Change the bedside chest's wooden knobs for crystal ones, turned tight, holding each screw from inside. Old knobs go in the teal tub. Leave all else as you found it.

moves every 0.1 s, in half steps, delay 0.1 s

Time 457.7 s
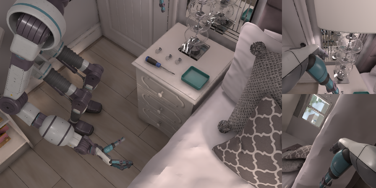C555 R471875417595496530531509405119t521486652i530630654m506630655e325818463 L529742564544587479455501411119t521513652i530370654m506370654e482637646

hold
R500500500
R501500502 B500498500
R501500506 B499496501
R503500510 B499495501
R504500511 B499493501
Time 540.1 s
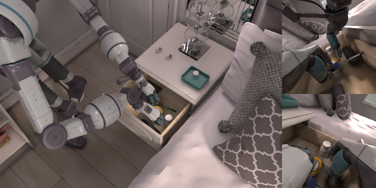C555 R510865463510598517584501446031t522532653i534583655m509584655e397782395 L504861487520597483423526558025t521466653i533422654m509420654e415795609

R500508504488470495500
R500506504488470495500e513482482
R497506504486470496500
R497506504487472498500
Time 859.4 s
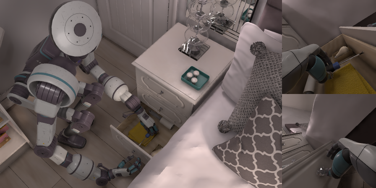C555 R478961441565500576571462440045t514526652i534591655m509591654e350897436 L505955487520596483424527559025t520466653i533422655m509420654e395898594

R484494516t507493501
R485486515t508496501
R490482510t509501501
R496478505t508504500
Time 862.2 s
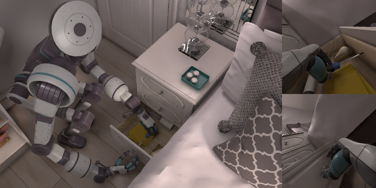C555 R474959445565500576571462440050t524517654i534587655m509587654e345896438 L505955487520596483424527559025t520466653i533422655m509420654e395898593

R484508516i500495500m500495500
R485508515i500495500m500495500
R490506510i500495500m500495500
R496504505501500502500i500495500m500495500
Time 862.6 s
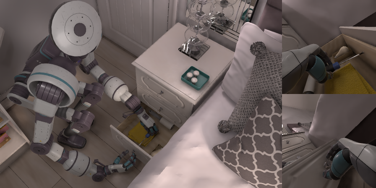C555 R471961448565500576571462440044t521518654i534582655m509582654e344895440 L505955487520596483424527559025t520466653i533422655m509420654e396898593

R498502501i500495500m500495500
Ri500495500m500495500
Ri500499500m500495500
Rt501512499i499496499m500497499
Rt502526496i498490497m499492496
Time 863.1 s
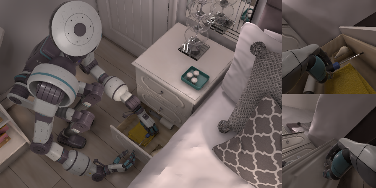C555 R471961448565500576571463440039t521519654i534578655m509577655e344895440 L505955487520596483424527559025t520466653i533422655m509420654e396898593

Rt503536491i498484494m499486493
Rt503531490i498483493m499485492
Rt502528490i497479493m499481492 L497500499
R496502500506500506500
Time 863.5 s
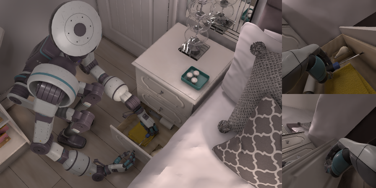C555 R471961448565500576571462440017t523538651i534574654m509574653e344895440 L505955487520596482424527559025t520466653i533422655m509420654e396898593

R496502500514500517500
R497502502521500525500t502528490m499481492 L496502497
R497502502523500529500
R497502502524500530500e463482486
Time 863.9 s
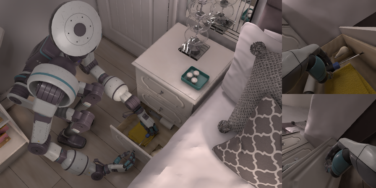C555 R471960448565500576575479437016t520537651i534572654m509574654e338893438 L505955487520596483424527559025t520466653i533422655m509420654e395898593

R497504502525500532500t506529490m498481491 L497500499
R495504503525500532500
R495504503524500530500t509529489
R497506502522500527500
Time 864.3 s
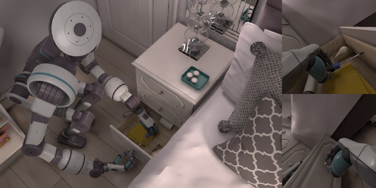C555 R471960448565500576576506436014t516538651i534571654m508574655e332888432 L505955487520596482424527559025t520466653i533422655m509420654e395898593

R497506502515500519500
R497506502510500515500t513528490m500480490
R497506502510500513500
R497506502510500513500t515528490
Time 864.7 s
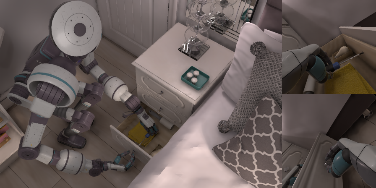C555 R472960448565499576574521437014t515538651i534570654m508574655e330886428 L505955487520596482424527559025t520466653i533422655m509420654e395898593

R500500500498500497500
Rt517528489m498479489
hold
L496500497
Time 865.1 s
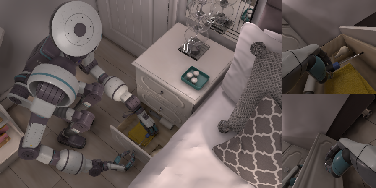C555 R472960448565499576575520437014t515538651i534570654m508573654e331887428 L505955487520596482424527559025t520466653i533422655m509420654e395898593

Rt518529489
Re499496487
Re503492464
Re508488448
Rt518529489i496483493e509486442
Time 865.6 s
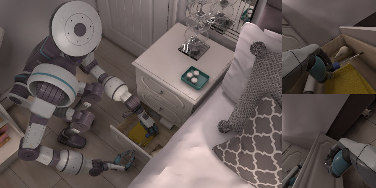C555 R472960448565499576575520437014t517538651i534570654m507573654e332886423 L505955487520596483424527559025t520466653i533422655m509420654e395898593

Re514486442
Re515484441
Rt519530489e518484442
Re521484443
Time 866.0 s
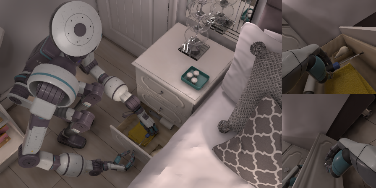C555 R472960448565499576575520436014t518538651i534570654m507573654e335883412 L505955487520596483424527559025t520466653i533422655m509420654e395898593

Re524484443
Re526484444
Re528484443
Re531482444
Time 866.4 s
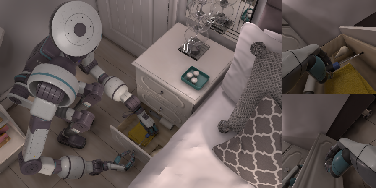C555 R472960448565499576575519436014t519537651i534570654m507573654e340881401 L505955487520596483424527559025t520466653i533422655m509420654e395898593

Re536482446
R501500502t518531488i496482492e539482446
Re528486459 L500500500
R500500500503498505500 L503500505
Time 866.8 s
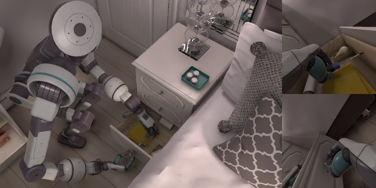C555 R472960448565499576575519436014t522537652i534570654m507572654e348878391 L505955487520596483424527559025t520466653i533422655m509420654e395898593

Rt506527489i496484493 L504490507502500499500
Rt487516494i497488495m500485493e491498505 L504478507505500497500
Rt486510496 L497452504511500496500
L491424500516498496500
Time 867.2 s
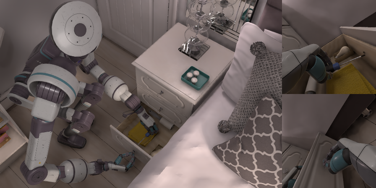C555 R473960447565499576574521437000t539554646i532566653m507569653e347878391 L506952488521597485424526560024t518466653i533423654m509419654e395898593

R491502505498500501500 L490402499514496492500t505463486i498516494
L493390499509498491500
R493504508 L495390498501500490500
R497504511 L494398494497502490500
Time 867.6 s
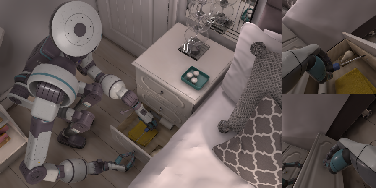C555 R473960447565500576574521436000t539554646i532566653m507569653e347878392 L504928489528596493425527561024t518466653i533423654m509419654e391898591

R499504514 L491422484492504493500
R503504519 L487456473488508495500
R508504527 L488484475489506497500
R513504532 L495496487
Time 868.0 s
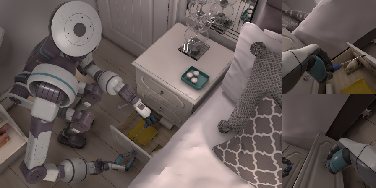C555 R473960448565500576574521436000t539554646i532566653m507569653e347879393 L502917484531594486429533562024t518466653i533423654m509419654e391898591

R517504534499498498500 Lt506462486
R520504539 L500500500498502501500
R523504546
R528504551
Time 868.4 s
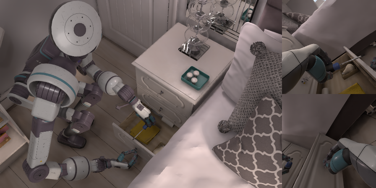C555 R478960453565499576575520436000t539554646i532566653m507569653e350882397 L502917484531594484429534562025t519466653i533423654m509419654e391898592

R533504555
R536504560
R540504565
R542504568
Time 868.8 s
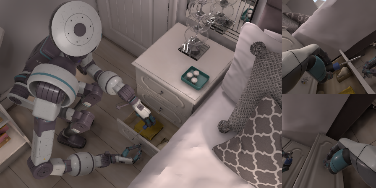C555 R487960464565499576575520437000t539554646i532566653m507569653e354887404 L502917484531594484429534562025t519466653i533423654m509419654e391898592

R546504571
R547504572
R547504572 Lt507462486
R546504571
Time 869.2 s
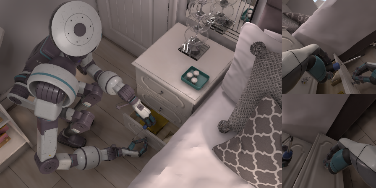C555 R496960475565499576575520437000t539554646i532566653m507569653e360894414 L502917484531594484429534562025t519466653i533423654m509419654e391898592

R542506568
R541506566
R539506563
R534506557
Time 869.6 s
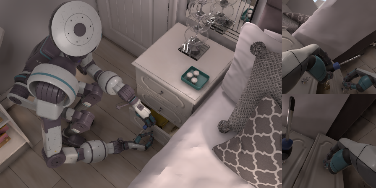C555 R506960487565499576575520437000t539554646i532566653m507568653e367898424 L502917484531594484429534562025t520466653i533423654m509419654e391898592

R528506551
R525506545
R521506541
R516506537
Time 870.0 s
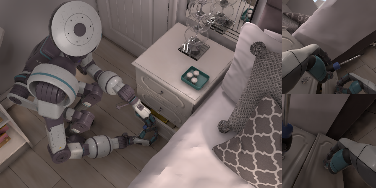C555 R514960495565499576575520437000t539554646i532566653m507568653e372901431 L502917484531594484429534562025t520466653i533423654m509419654e391898592

R513506532
R508506527
R506506524
R503506521
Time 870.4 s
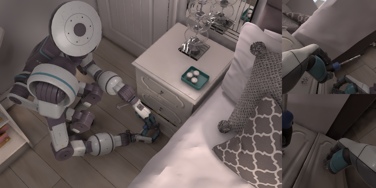C555 R517960499565499576575520437000t539554646i532566653m507568653e374902434 L502917484531594484429534562025t520466653i533423654m509419654e391898592

R502506520
R501506518
R501506518
R500506516
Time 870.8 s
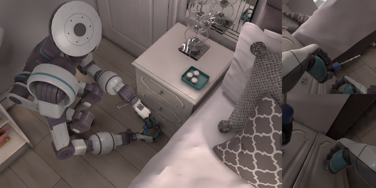C555 R518960500565499576575520437000t539554646i532566653m507568653e375902435 L502917484531594484429534562025t520466653i533423654m509419654e391898592

R499506514
R497506515
R497506515
R499506514
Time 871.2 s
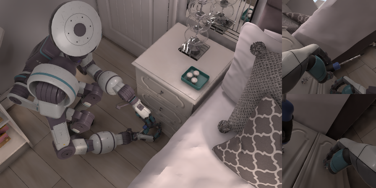C555 R519960501565499576575520436000t539554646i532566653m507568653e376902436 L502917484531594484429534562025t520466653i533423654m509419654e391898592

R499506514
R499506514
R497506515501500502500
R497506515
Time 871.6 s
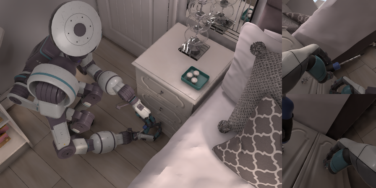C555 R519960502565499576575520436000t539554646i532566653m507568653e376902437 L502917484531594484429534562025t520466653i533423654m509419654e391898592

R499506514e507500501
R499506514e509500495
hold
hold
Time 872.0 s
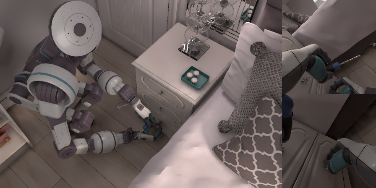C555 R520960502565499576574521436000t539554646i532566653m507568653e377902436 L502917484531594484429534562025t520466653i533423654m509419654e391898592

hold
hold
R499506514
hold
R500500500500500500500t488516494i497482494m500481492
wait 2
Rt489520492i497482493m501481491
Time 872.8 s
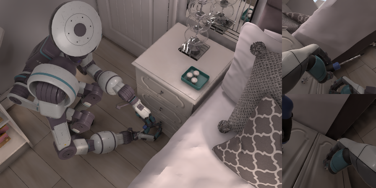C555 R520960501565499576574521436000t538552648i532564654m505566654e377902435 L502917484531594484429534562025t520466653i533423654m509419654e391898592

hold
Ri496481492
R500500500
Rt487522491i494483492
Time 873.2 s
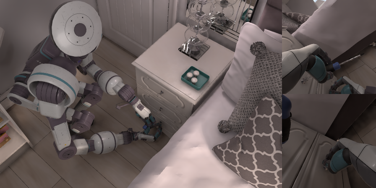C555 R520961501566499576574521436000t541551649i536563654m511565655e378902435 L502917484531594484429534562025t520466653i533423654m509419654e391898592

Rt487525489i492483492m496479489
Ri492480492
Rt491524491i494483494 Lt507462486i498517494m498518493
R495498507t491519493i491484493m499487492
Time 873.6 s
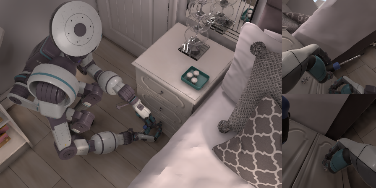C555 R521961501566499576574521436000t540550649i537563655m508562655e378902435 L502917484531594484429534562025t520466653i533423654m509419654e391898592

R492496511501500502500t489500500i499502499m501507499
R493496513t487477503i502523501m501519500
Rt488469504i503530500m500522500
Rt487468504i500524500m500524500
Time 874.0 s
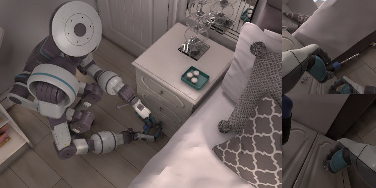C555 R520960502565499576574522436026t531534652i534581656m509579655e377902436 L502917484531594484429534562025t522467653i533423655m508420654e391898592

Rt487483501i499512500m500514500
Rt493497500i499503500m500506500
Rt497503500i500501499
R490500485499500498500t501504500
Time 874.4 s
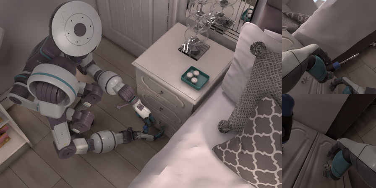C555 R520960502566499576574521436052t521521653i533593655m509593655e377902436 L502917484531594484429534562025t522467653i533423655m508420654e391898592

R471500461t501503500i500500499
R456502437 Lt504461485
R449500425499498498500
R450500422498498497500
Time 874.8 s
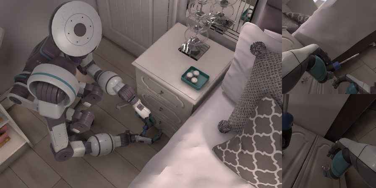C555 R513960493566500576574521436049t521523653i533592654m509593655e370899426 L502917484531594484429534562025t522466653i533423655m508420654e391898592

R453500423498498497500
R459500434
R469500449499500498500
R481500469499500498500
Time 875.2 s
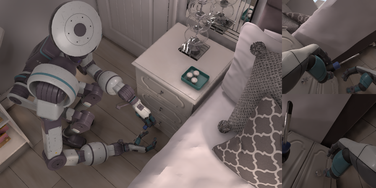C555 R503960478565500576575518436049t521523653i533592654m509593655e365895414 L502917484531594484429534562025t521466653i533423655m508420654e391898592

R492500486
hold
Lt503462485
hold
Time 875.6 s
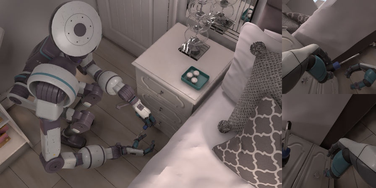C555 R502960475565500576575518436049t521523653i533592654m509593655e364894412 L502917484531594484429534562025t521466653i533423655m508420654e391898592

R500498500 L500498500
R500492500e502492499 L500492500e498494497
R500484500e500486500 L500484500e495486496
R500478500e500478504 L500476500e495478496
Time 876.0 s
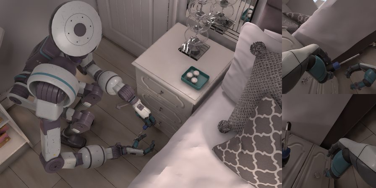C555 R502959475565500576575518436049t521523653i533592654m509593655e364892412 L502916484531594484429534562025t521466653i533423654m508420654e391897591

R500472500e498472505 L500470500e495472496
R502464499e498466505 L500464500e495466496
R500458500e498460505 L500458500e498460497
R500452500499500498500e497456506 L502450499e498456497
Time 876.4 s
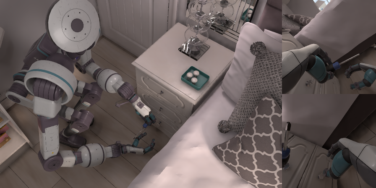C555 R502952475565500576575518436049t521523653i533592654m509593655e363885413 L502909484531594484429534562025t521466653i533423654m508420654e390890591

R501446502e494454506 L502444499499500498500e500454496
R503448501e496454505 L500448500e499456498
R502454499e497456504 L500454500e499456498
R502456499e498456505 L500456500e499456498
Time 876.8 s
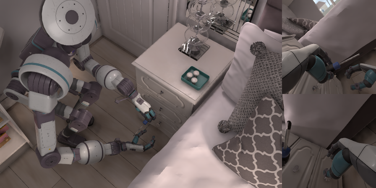C555 R502941475565500576575517436049t521523653i533592654m509593655e363875414 L502898484532593483430535562025t521466653i533423654m508420654e390880590

R500456500e500456504 L500456500e499456498
R500456500e500456504 L500456500e499456498
R500462500e500456504 L500460500t502462485e499456498
R500460500e500456504 L500460500e500456500
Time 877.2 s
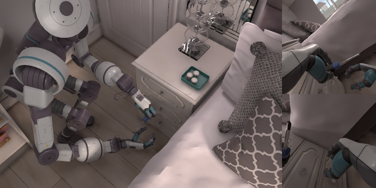C555 R502931475565499576575517436049t521523653i533592654m509593655e362866415 L502888483532593483430535562025t521466653i533423654m508420654e390871590

R500456500e499456503 L500458500e500456500
R500458500e500456504 L500458500e500456500
R501458502e500458504 L500456500e499456498
R501458502e500458504 L500458500e499458498
